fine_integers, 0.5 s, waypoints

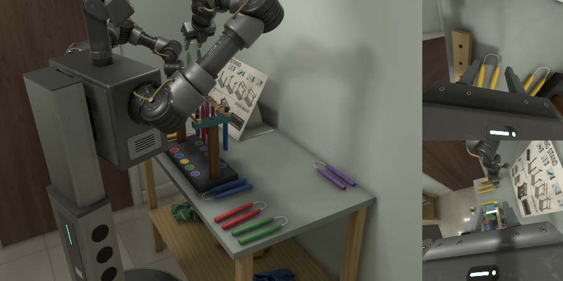R 451 51 441, 20 62 -76, 95 -31 0, 42. L 553 308 60, 0 0 -100, -30 -95 0, 58. Base. Camera -570 -1146 904, 59 65 -48, 72 -69 -4
45085,5145,44051,-21145,-15458,-7846,4199,55346,30849,5987,31013,-4740,-53,5814,0,0,0

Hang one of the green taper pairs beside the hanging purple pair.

45146,5111,32207,-21136,-15463,-7830,3293,55393,30867,5985,31019,-4771,-54,5814,-3,0,0
